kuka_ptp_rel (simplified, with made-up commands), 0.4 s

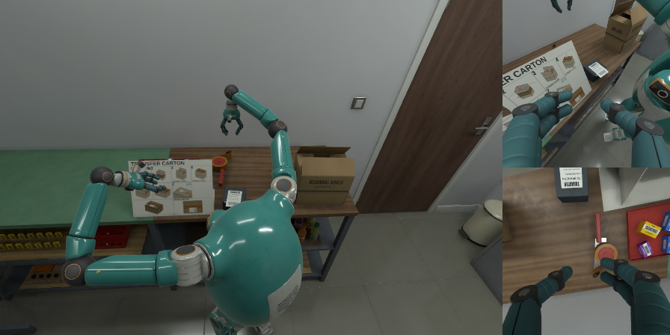R joints 105 69 -69 61 99 -111 -25, 532 -378 327, -1 1 -100, 73 68 0, 40, tips 0 -29 145, 12 28 147, -12 28 146. L joints 72 71 -26 107 127 -79 58, 405 130 353, -1 -77 -64, -100 0 1, 40, tips 0 29 145, 12 -28 146, -12 -28 146. Torso joints 481. Base. Camera -401 412 1135, 53 -54 -66, -69 -72 4

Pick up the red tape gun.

R: PTP_REL {A1 -0.04, A2 0.13, A3 0.03, A4 0.10, A5 0.04, A6 0.02, A7 -0.02}
R: GRIP(40.2)
L: PTP_REL {A1 0.08, A2 -0.02, A3 -0.03, A4 0.10, A5 -0.04, A6 0.05, A7 0.13}
L: GRIP(40.4)
SET_base({forward 18.3, left 23.7, turn_left 2.57})
